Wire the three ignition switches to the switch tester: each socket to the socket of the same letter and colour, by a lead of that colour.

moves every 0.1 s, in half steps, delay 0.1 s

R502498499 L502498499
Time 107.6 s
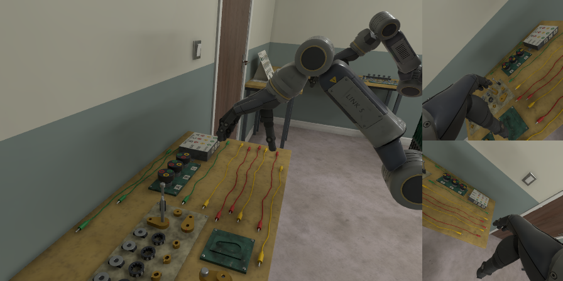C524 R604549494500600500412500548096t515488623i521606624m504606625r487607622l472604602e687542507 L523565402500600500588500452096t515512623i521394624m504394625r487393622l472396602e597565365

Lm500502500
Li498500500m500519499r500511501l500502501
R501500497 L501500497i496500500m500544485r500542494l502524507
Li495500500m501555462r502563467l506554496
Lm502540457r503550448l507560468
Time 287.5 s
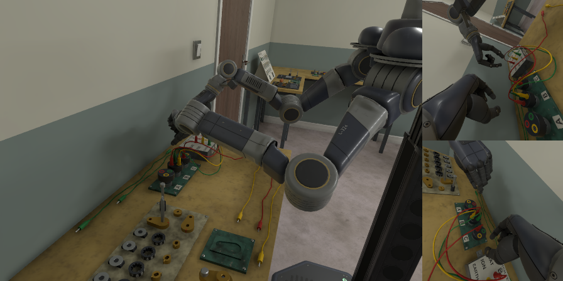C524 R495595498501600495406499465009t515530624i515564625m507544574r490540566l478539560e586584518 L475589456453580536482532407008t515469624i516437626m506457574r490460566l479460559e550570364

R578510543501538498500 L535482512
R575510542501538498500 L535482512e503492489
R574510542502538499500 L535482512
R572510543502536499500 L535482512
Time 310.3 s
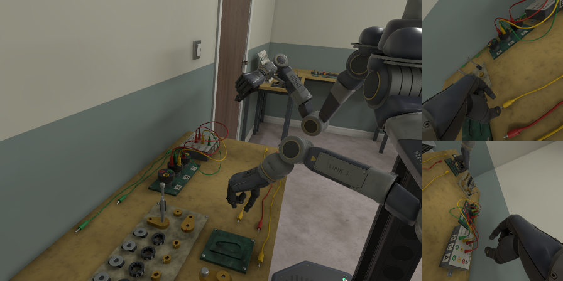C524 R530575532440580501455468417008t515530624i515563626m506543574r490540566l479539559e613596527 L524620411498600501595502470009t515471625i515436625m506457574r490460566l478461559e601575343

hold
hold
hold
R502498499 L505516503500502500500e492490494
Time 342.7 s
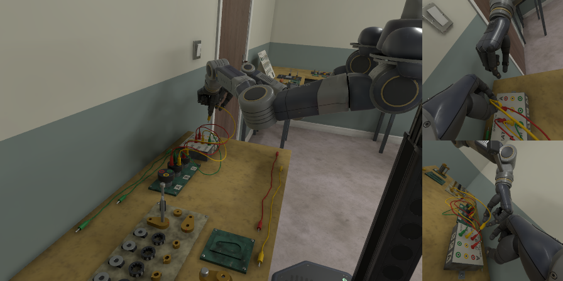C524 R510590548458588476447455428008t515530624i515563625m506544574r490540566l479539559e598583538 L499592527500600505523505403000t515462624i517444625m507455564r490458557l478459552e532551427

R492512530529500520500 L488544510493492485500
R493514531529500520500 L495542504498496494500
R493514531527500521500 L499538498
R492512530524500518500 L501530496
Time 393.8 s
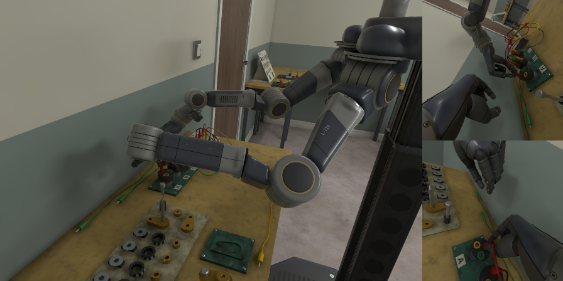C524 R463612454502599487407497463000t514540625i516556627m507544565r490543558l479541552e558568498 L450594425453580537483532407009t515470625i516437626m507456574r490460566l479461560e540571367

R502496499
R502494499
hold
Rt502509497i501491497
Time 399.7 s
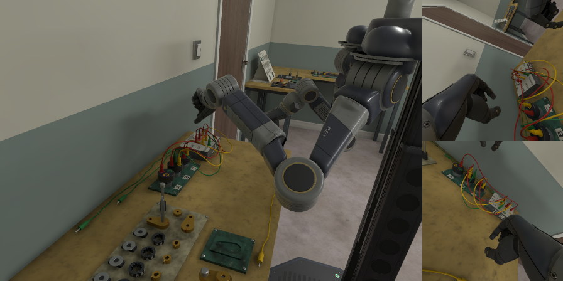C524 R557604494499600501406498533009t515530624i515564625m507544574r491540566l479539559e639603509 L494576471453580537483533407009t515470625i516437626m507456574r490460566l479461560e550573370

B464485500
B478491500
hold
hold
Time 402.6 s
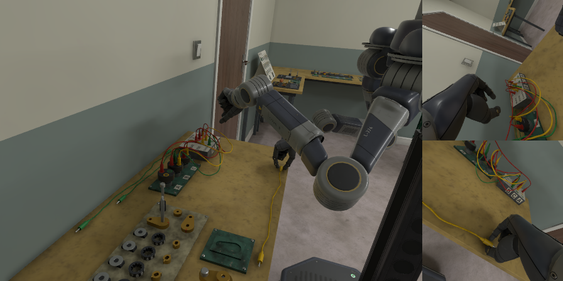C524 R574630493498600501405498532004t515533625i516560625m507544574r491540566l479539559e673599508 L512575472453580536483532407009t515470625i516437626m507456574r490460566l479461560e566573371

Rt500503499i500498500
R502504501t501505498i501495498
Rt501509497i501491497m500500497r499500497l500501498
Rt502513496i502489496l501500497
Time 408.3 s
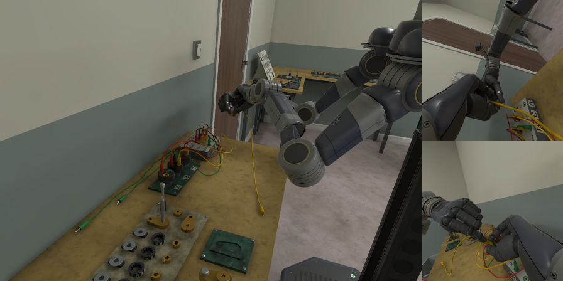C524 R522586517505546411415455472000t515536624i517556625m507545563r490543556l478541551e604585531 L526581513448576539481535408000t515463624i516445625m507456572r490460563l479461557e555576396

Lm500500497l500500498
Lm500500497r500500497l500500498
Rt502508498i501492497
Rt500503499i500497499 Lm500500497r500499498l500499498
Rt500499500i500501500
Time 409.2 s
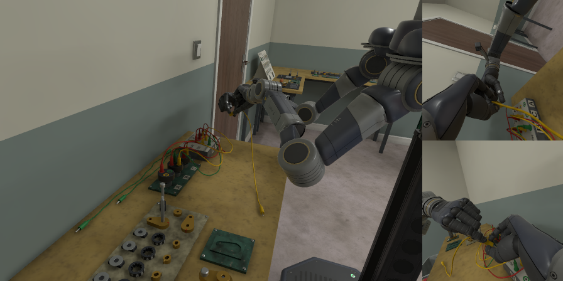C524 R522586517505546411415455472005t515532624i516559625m507545563r490543556l478541551e604585531 L526581513448576539481535408000t515463624i516445625m507456565r490459558l478459552e555576396

Rm500500502r500500503l501498503
R501496502i499502500m500498507r500498506l501498505
R501486523m499498508r500499504l500499504
R499478546502500501500t500499500m499500505r500498505l500500502 L500498500499498498500
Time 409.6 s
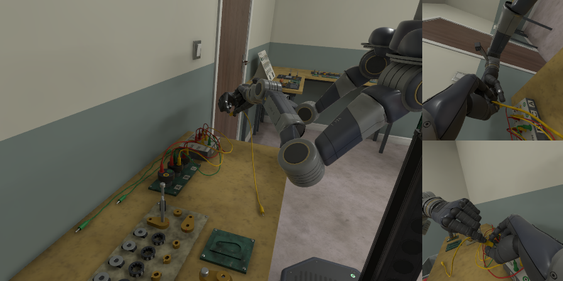C524 R522584519505546411415455472007t515531624i515563625m507543569r490542561l478539555e603584532 L526581513448576539481535408000t515463624i516445626m507456565r490458558l478459552e555576396

R496480556511500507500m500501504l500500502 L489500512500492492500
R495486554519500515500m500500502r500498504 L478502525500484485500
R496492547525500520500m500500503r500500502l501500502 L474504531499478482500
R496498541529498520500r500500502l501500502 L472502531498476480500
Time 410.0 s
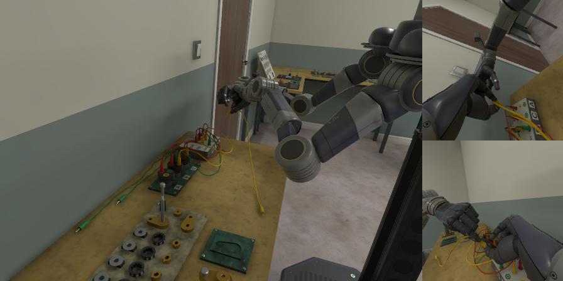C524 R520582532500557418420450466008t515530624i515563625m506544573r490540565l478539557e600578539 L522582517452581533495535407000t515463624i516445625m507456565r490458558l478459552e554575403

R496502535529500520500 L473502529498474480500
R495504531529500520500m500500501l500500502 L475502527497474478500
R494506527529500520500l500500501 L474502525497476478500
R494508527529500520500 L474500525498476480500
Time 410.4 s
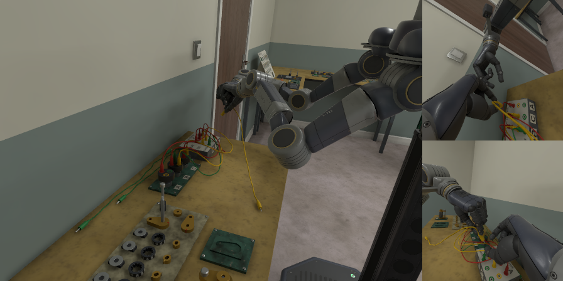C524 R518584540490573432428448454008t515530624i515563625m506544574r490540566l478539560e600574543 L516583524462589523518532407000t515463624i516445625m507456565r490458558l478459552e552572415

R494508527529500520500 L476502524496474480500
R495506526529500520500 L476502524496474480500
R495506526527500521500 L476504524498476480500
R495508525527500521500 L476506524498476480500
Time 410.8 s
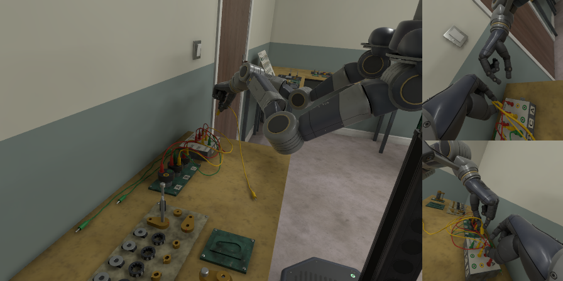C524 R516586546479582447435448444008t515530624i515563625m506544574r490540566l478539560e600574545 L511584528471595515538526411000t515463624i516445625m507456565r490458558l478459552e550568423

R495508525529500520500 L477510522498474480500
R495510525529500520500 L477512522498474480500
R495510525527500521500 L477516520498476480500
R495510526527500521500 L479520519498476480500
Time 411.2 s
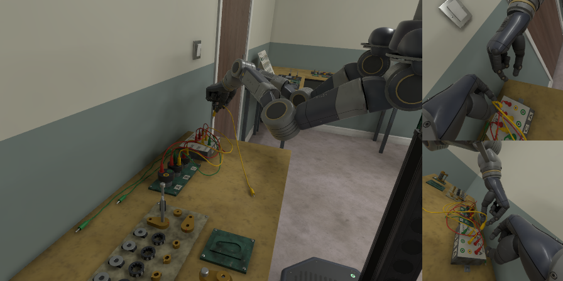C524 R514589553466587466444452433008t515530624i515563625m506544574r490540566l478539560e602574546 L506587534485599509558516420000t515463624i516445625m507456565r490458558l478459552e550562434

R495510526529500520500 L480526517497474478500
R494512529529500520500 L484532515498476480500
R493514531529500520500 L488542510499480484500
R493514531527500521500 L491548505500484487500
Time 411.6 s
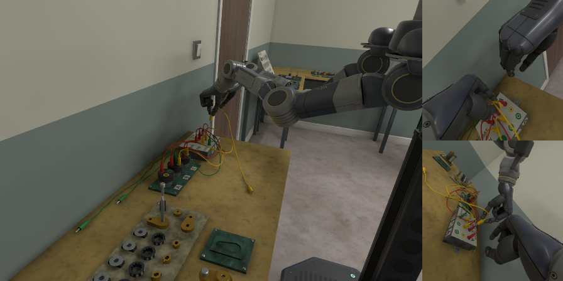C524 R511592562450586488452460422008t515530624i515563625m506544574r490540566l478539560e605577546 L502596538502600506575502433000t515463624i516445625m507456565r490458558l478459552e554555446

R492512530525500520500 L496544501500490494500
R494510527522500516500 L499536498
R496506516513502509500 L501522496
R501502504
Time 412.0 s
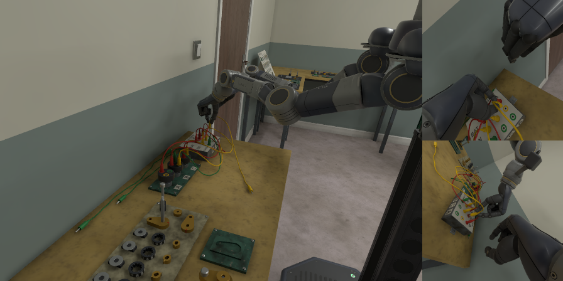C524 R510594569441580500456467417008t515530624i515563625m506544574r490540566l478539560e606578546 L501604539505600505578500437000t515463624i516445625m507456565r490458558l478459552e556556449

L503498497
hold
hold
hold
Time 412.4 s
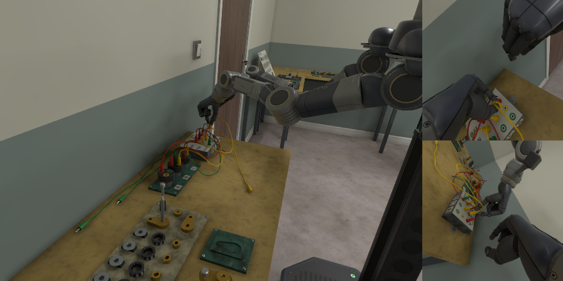C524 R510595569440580501455467417008t515530624i515563625m506544574r490540566l478539560e607578546 L501604539505600506578500437000t515463624i516445625m507456565r490458558l478459552e556556449

R501496496 L501498496
R500496494 L502496493
R500496494
hold
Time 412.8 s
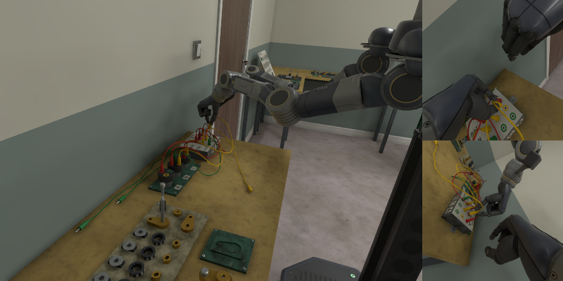C524 R509594569440580501455467417008t515530624i515563625m506544574r490540566l478539560e607578546 L501604538504600506577500437000t515463624i516445625m507456565r490458558l478459552e556557448

hold
hold
L501506498
L501514498501500498500
L503518497503500497500
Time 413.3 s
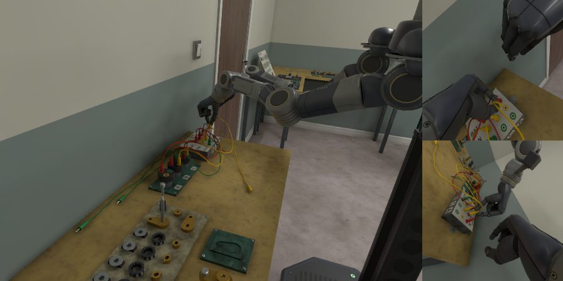C524 R509594568440580501455467417008t515530624i515563625m506544574r490540566l478539560e607578546 L501605538505600506577500437000t515463624i516445625m507456565r490458558l478459552e556557449

L503516497504500499500
L501514496504500499500
L501510496
L503508497
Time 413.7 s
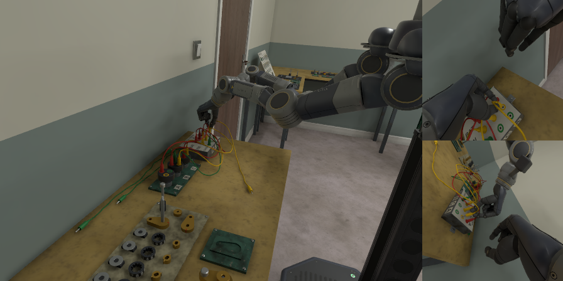C524 R509594568440580501455467417008t515530624i515563625m506544574r490540566l478539560e607578546 L501609539506600508577500437000t515463624i516445625m507456565r490458558l478459552e556558448

L503508497
L503508495e497494505
L503510495
hold
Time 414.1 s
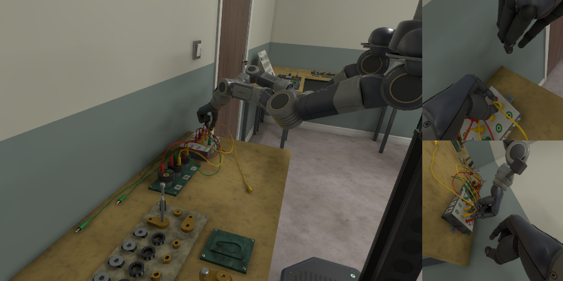C524 R509594568440580501455467417008t515530624i515563625m506544574r490540566l478539560e607578546 L501611539506599508577500437000t515463624i516445625m507456565r490458558l478459552e556559448

hold
hold
L502514493
L503524489
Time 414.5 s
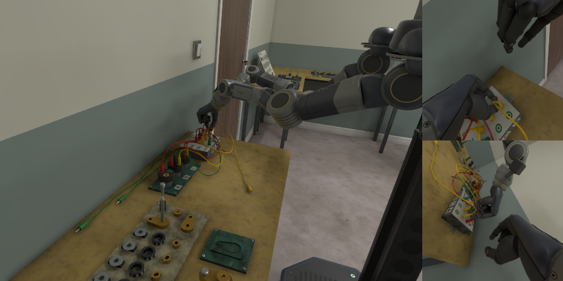C524 R509594568440580501455467417008t515530624i515563625m506544574r490540566l478539560e607578546 L501611538506599509577501437000t515463624i516445625m507456565r490458558l478459552e556559448

L502530487
L502532487498500499500
L504536486
L504540486
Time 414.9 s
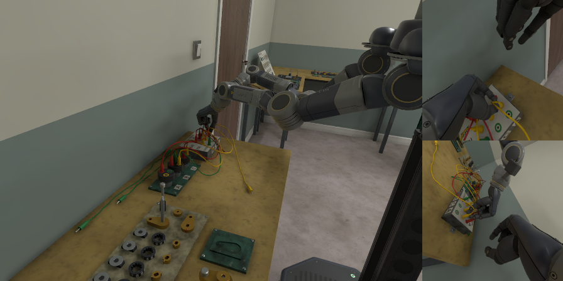C524 R510594568440580501455467417008t515530624i515563625m506544574r490540566l478539560e606578546 L501613538505599509577502436000t515463624i516445625m507456565r490458558l478459552e557560448

L504534486
L504532486
L503524491
L505514494
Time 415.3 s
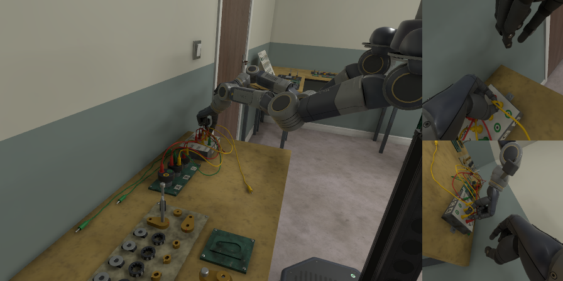C524 R510594568440580501455467417008t515530624i515563625m506544574r490540566l478539560e606578546 L501614538505599510577502436000t516463624i516445625m507456564r490458558l478459552e557560448

L504504499
L504496501
L504494501
hold
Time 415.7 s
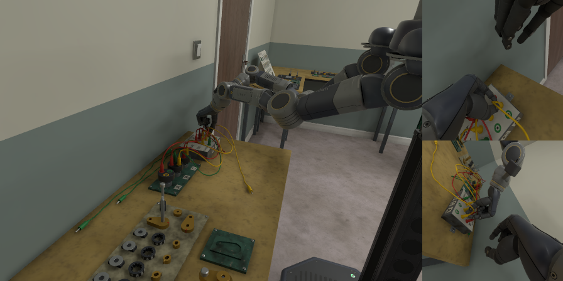C524 R509595568441580501455467417008t515530624i515563625m506544574r490540566l478539560e606578546 L501614538506599508577500437000t516463624i516445625m507456564r490458558l478459552e557559449

hold
hold
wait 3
L506496498
hold
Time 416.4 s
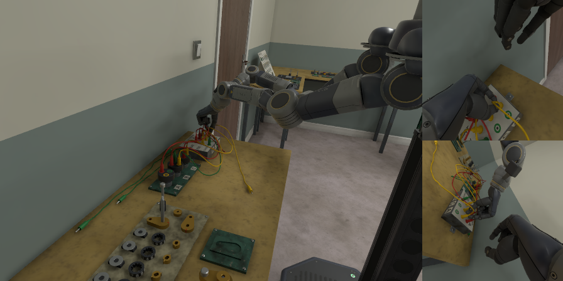C524 R509594568440580501455467417008t515530624i515563625m506544574r490540566l478539560e607578546 L501613538506600508577500437000t515463624i516445626m507456564r490458558l478459552e557559449

hold
L503496497t501493498i501508498r500499500
Lt501496498i501504498m500500502r500500502l501500501
Lt501503499i500497499r501502503l501503503
Lt500507500i499492500m499500506r500502506l500501504
Lt500507500i499491500r500500504l500501503
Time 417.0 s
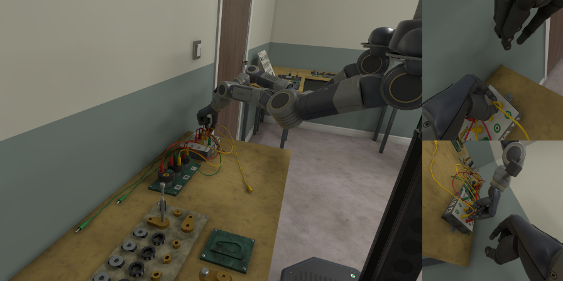C524 R509594568440580501455467417008t515530624i515563625m506544574r490540566l478539560e607578546 L501613539506599508577500437000t515464624i516444625m507456566r490459559l479460553e557559449

Lt500505501m500500504r500500504l500500502
Lm500500505l500500502
Li500499500m500500505r500500502
R503498497 L500496494m500500506r500500502l500500502
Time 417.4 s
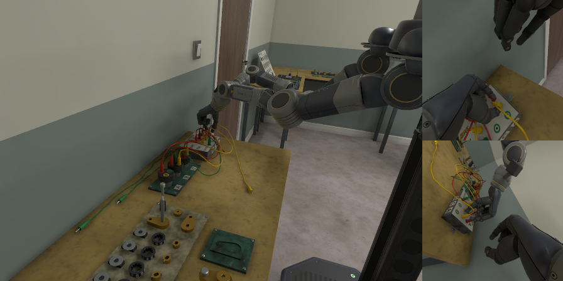C524 R509594568440580501455467417008t515530624i515563625m506544574r490540566l478539560e607578546 L501613539506599508577500437010t515471625i515436625m506456573r490460565l478461557e557559449

R510494491 L493476483r500500501
R519490486 L487454472
R525486480 L491430463500498500500m500500499l501500501
R528484477 L504420457500494500500
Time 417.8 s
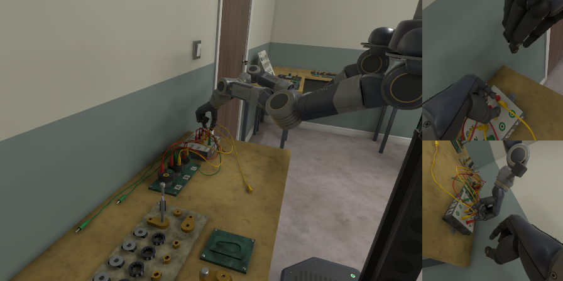C524 R511594567440580501455467417008t515530624i515563625m506544574r490540566l478539560e608580545 L499608536506600508577500437010t515471625i516436625m506456577r490460566l478461559e555559446

R532484476 L521438439498486501500m500501498e478514442
R536482474 L536466420498480501500m500500498
R537482472 L542488410496476501500
R537482472 L546502409496474499500
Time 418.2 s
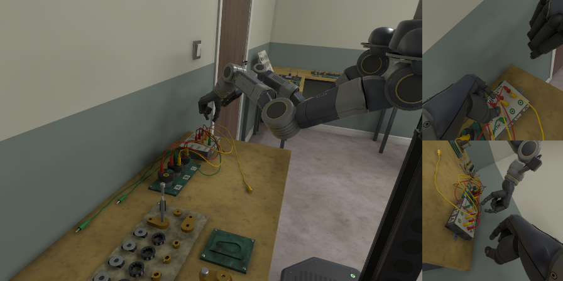C524 R519590562440580501455467417008t515530624i515563625m506544574r490540566l478539560e613586541 L504595521504600508584501446010t515471625i516436625m507457575r490460566l479461559e551566429

R539482471 L546508409496474499500
R539480471 L546512409496472501500
R537480472 L546512409496470501500e524542447
R537482472502498499500 L546512409496470499500e525538451
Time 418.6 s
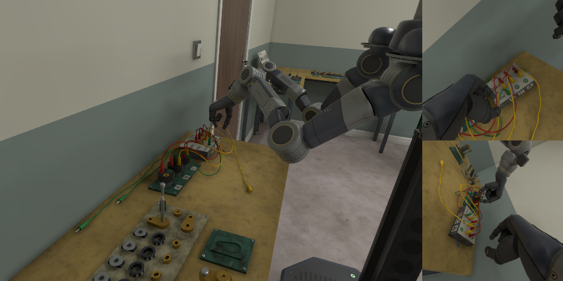C524 R527586556440580501455467417008t515530624i515563625m506544574r490540566l478539560e618591538 L513596501502600507594501465010t515471625i516436625m507456575r490460566l479461559e556577416

R538482474 L543514408496470499500e532538455
R537482472 L544514409494470500500e538538459
R537482472 L546514409494470500500e540536461
R538482474 L546514409496470499500
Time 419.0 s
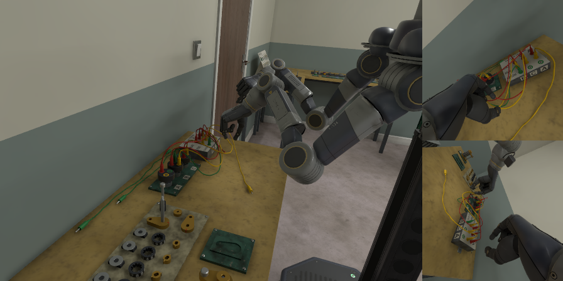C524 R535582550440580501456468416008t515530624i515563625m506544574r490540566l478539560e622593535 L523599481500600504599501487010t515471625i516436625m507456575r490460566l479461559e564586406

R537482476 L544514409496472501500
R533484477 L544520411496474501500
R529486479 L543532414496476499500
R527486479 L539544421494478500500e588536465
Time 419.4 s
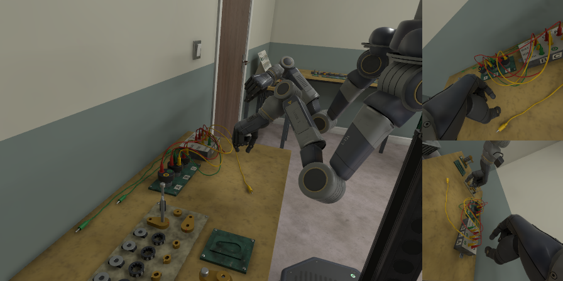C524 R543578545440580501456468416008t515530624i515563625m506544574r490540566l478539560e625596532 L532603461498600502600502509010t515471625i516436625m507456575r490460566l479461559e580595397

R524488482 L530556441496482499500e595532475
R521490485 L521562460498488501500e600530491
R515492489 L514556477e584520500
R512494492 L507542489e557510503
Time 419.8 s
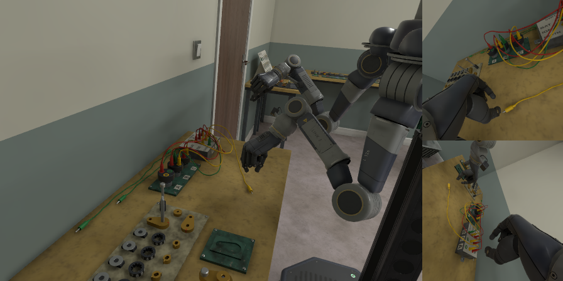C524 R548576541440580501456468416008t515530624i515563625m506544574r490540566l478539560e626597531 L538615449498600500598502520010t515471625i516436625m507456575r490460566l479461559e601601394

R508496493 L503524495e528504504
hold
hold
hold
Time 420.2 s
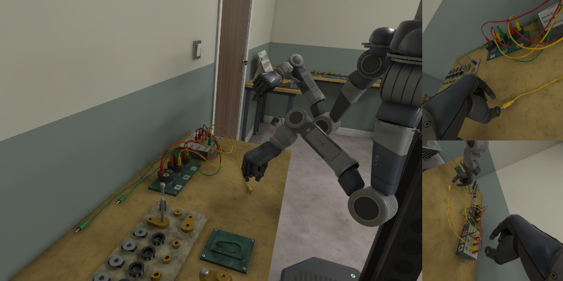C524 R549575540440580501456468416008t515530624i515563625m506544574r490540566l478539560e626597531 L538619449498600500598502520010t515471625i516436625m507456575r490460566l479461559e604602394

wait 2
R502500501
L499502498
hold
R502498499
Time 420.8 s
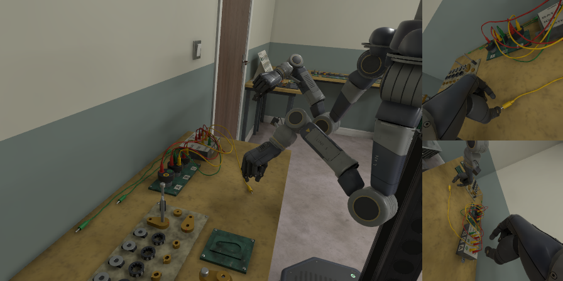C524 R549575541440580501456468416008t515530624i515563625m506544574r490540566l478539560e626597531 L538619449498600500598502520010t515471625i516436625m507456575r490460566l479461559e604602394

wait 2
L504518505
L505536509
L502540506500502500500
L501536502
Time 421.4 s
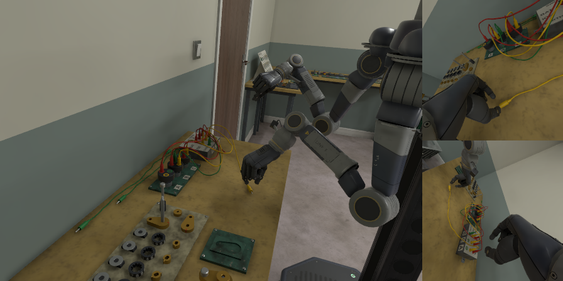C524 R549575541440580501456468416008t515530624i515563625m506544574r490540566l478539560e626597531 L538624450498600500598502520010t515471625i516436625m507456575r490460566l479461559e605602393

L502530499
L504522499
L504510499
hold
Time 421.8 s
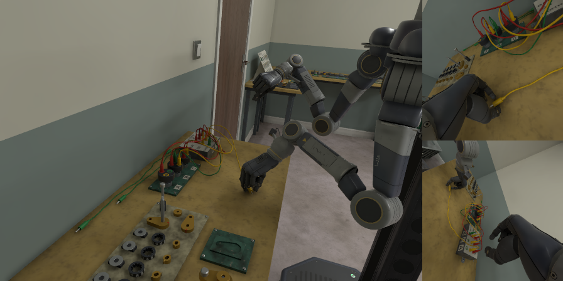C524 R549575541440580501456468416008t515530624i515563625m506544574r490540566l478539560e626597531 L538630450498600500598502519009t515470625i516436625m507456575r490460566l479461559e604600389

hold
Lt500496500i500503500
Lt500495500i500504500
Lt500495500i500504500
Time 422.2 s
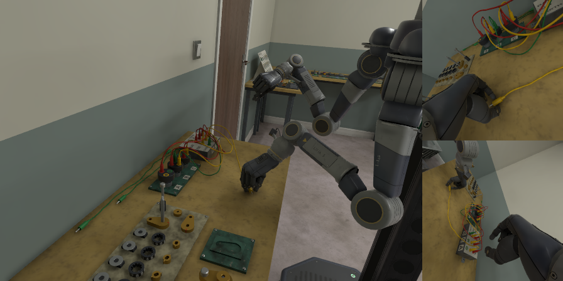C524 R549575541440580501456468416008t515530624i515563625m506544574r490540566l478539560e626597531 L538630450498600500598502519007t515469625i516438625m507456575r490460566l479461559e604601389

Lt500494499i500504500
Lt500494499i500504500
Lt500494499i500504500
L499504498t500499500i500501500
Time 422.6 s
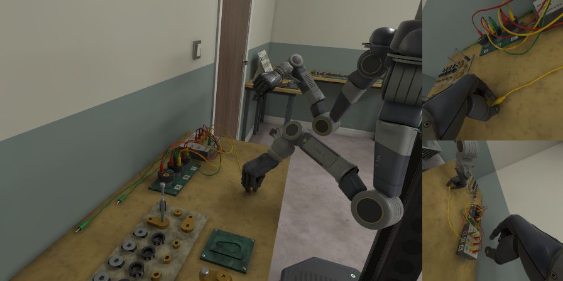C524 R549575541440580501456468416008t515530624i515563625m506544574r490540566l478539560e626597531 L538630450498600500598502519002t515466625i516441626m507456575r490460566l479461559e604601389

Lt501496499i501504499m500500499r500500499
Lt501492497i501508497m500500497r500500497l500500498
Lt501488496i502511496
Lm500500497r500500497l501500497
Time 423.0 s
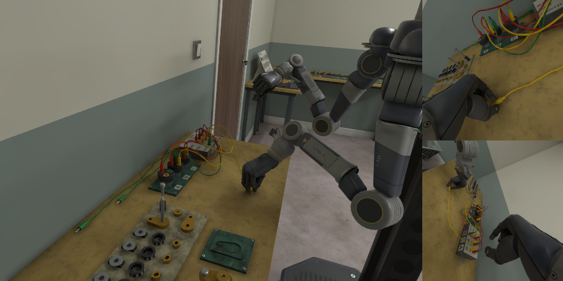C524 R549575541440580501456468416008t515530624i515563625m506544574r490540566l478539560e626597531 L538630450498600500598502519000t515465624i516443625m507456573r490460564l479461558e604601389

Lm500500497r500500497
L500498500m500500497r500500497l501500498
R498498494 L502476499m500500497r500500497l500500498
R495496489 L504452499m500500497r500500497l500500498
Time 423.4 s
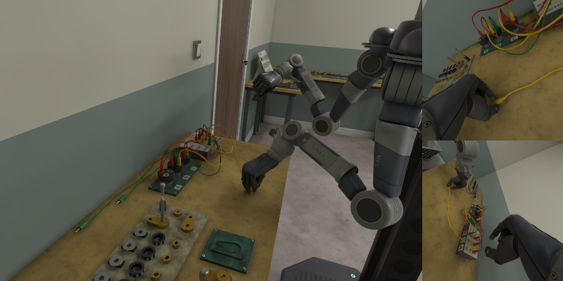C524 R549575541440580501456468416008t515530624i515563625m506544574r490540566l478539560e626597531 L538630450498600500598502519000t515464624i516443625m507456569r490460561l479461555e604601390

R491494484 L504434501504506501500
R490492482 L504428505511512501500m500500497r500499498l500499498
R488492481 L500434508518518499500e500500508
R485492477 L497444511523524499500t502489497m500500497r499499498l500499498e499498496
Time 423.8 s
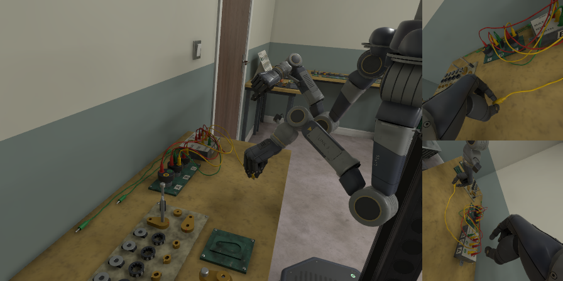C524 R547574537441580501456468416008t515530624i515563625m506544574r490540566l478539560e625596531 L539615452498600506599501513000t515464624i516443625m507456566r491460558l479460553e605602395

R482490474 L496452514525528501500
R481490472 L495458518525528501500
R480488468 L494462523525528501500m500499499r500498499l500499499
R478488469 L495466525525528501500
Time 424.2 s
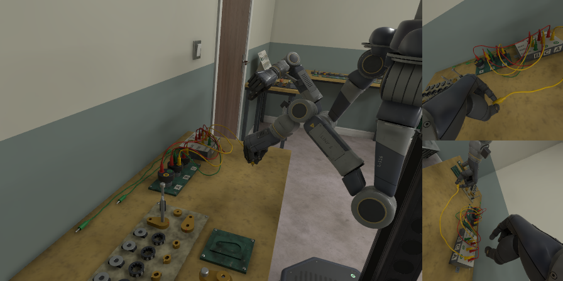C524 R542573532441580501456468416008t515530624i515563625m506544574r490540566l478539560e623596530 L537605456502597524600500492000t515464624i516443625m507456563r490459557l479459552e605601393

R478488469 L495470525527528498500
R478490469 L494474527527528498500
R477490467 L495478531525526501500
R479490467498502501500 L495480531525526501500
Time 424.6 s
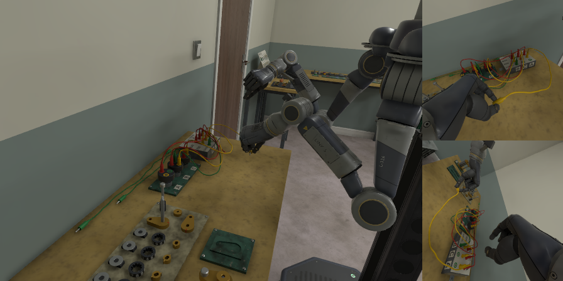C524 R536570524441581501456468416008t515530624i515563625m506544574r490540566l478539560e619594530 L536598464510590543595504469000t515464624i516443625m507455563r490457556l478458551e601600388

R479492467 L493482533527528500500
R481492466 L493484533527528498500
R481494466 L493486533525528499500
R481498464 L494488535525528501500
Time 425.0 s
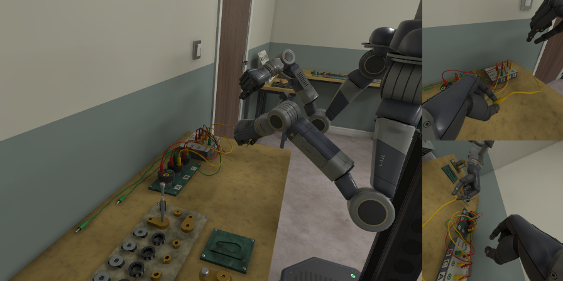C524 R531569516441580501455468417008t515530624i515563625m506544574r490540566l478539560e617593528 L534594472522580556586511450000t515464624i516443625m507455563r490457556l478458551e595597385

R484502467 L493488538527528500500
R488504468 L493488538527526500500
R493508471 L493488538527526498500
R497512476 L493488540525528499500
